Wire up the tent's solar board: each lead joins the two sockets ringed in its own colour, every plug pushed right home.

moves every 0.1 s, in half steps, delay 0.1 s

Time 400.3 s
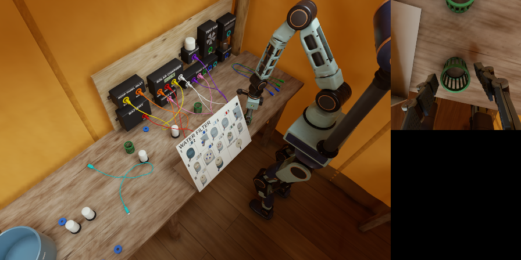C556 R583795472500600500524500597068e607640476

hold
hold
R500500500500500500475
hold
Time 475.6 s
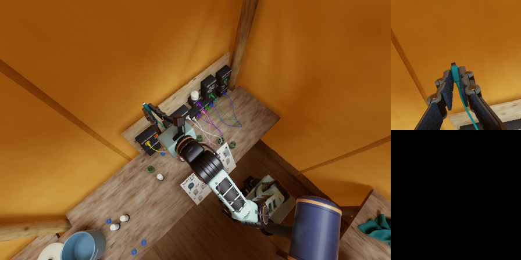C566 R456635331434520573574500567012e544691250

B496461500
B496462500
B496462500
B497463500
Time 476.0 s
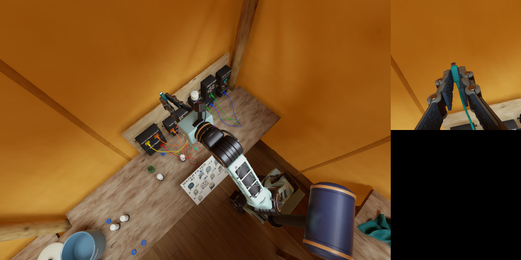C566 R470635342434520573574500567012e558691260

B497464500
B497466500
B496467500
B496468500
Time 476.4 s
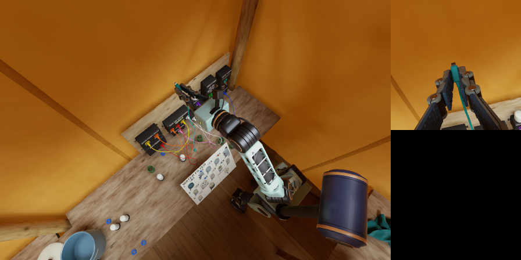C566 R482635351434520573574500567012e571691270

B497469500
B498471501
B497472501
B497474500
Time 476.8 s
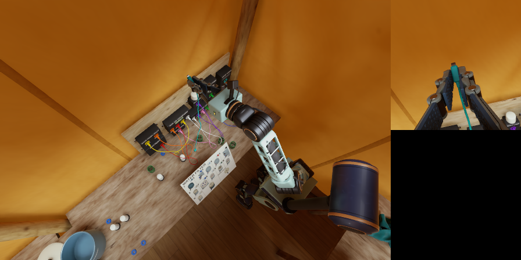C566 R493635359434520573574500567012e582691278

B498476500
B498477500
B498479500
B498482500
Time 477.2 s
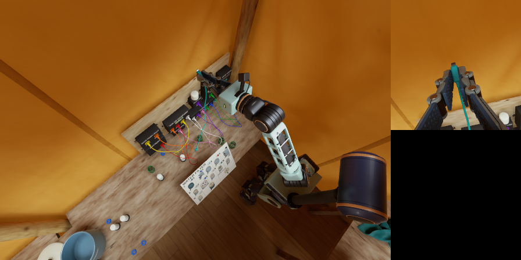C566 R501635365434520573574500567012e590691284

B498484500
B498485500
B499487500
B499490500
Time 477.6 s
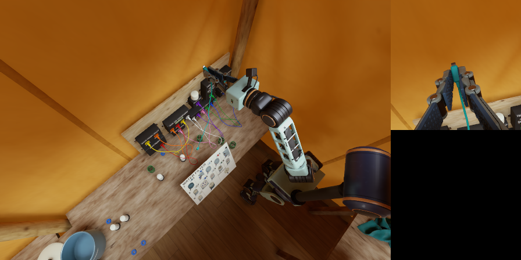C566 R507635369434520573574500567012e596691289

R498500500 B499492500
B499494500
B500496500
hold
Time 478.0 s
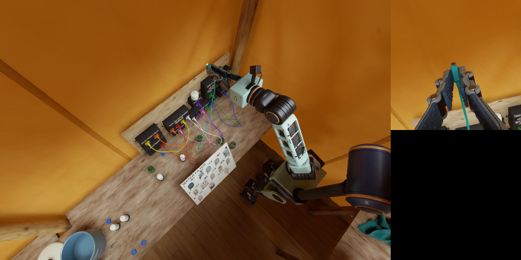C566 R510635371434520573574500567012e600691291

hold
hold
hold
hold
